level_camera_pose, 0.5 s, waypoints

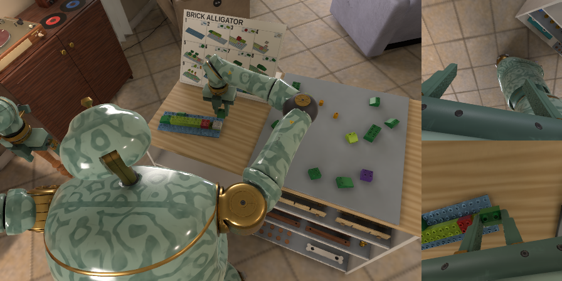R -42 782 667, 1 100 1, 95 0 -30, 30. L -576 661 428, 0 100 0, 100 0 -4, 110. Base. Camera 857, -9 82 56, 99 11 0
R490696417501600501595500470030 L356665357500600500600500496110 B500500500

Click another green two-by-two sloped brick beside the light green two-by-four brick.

R452697414500600500597500475000
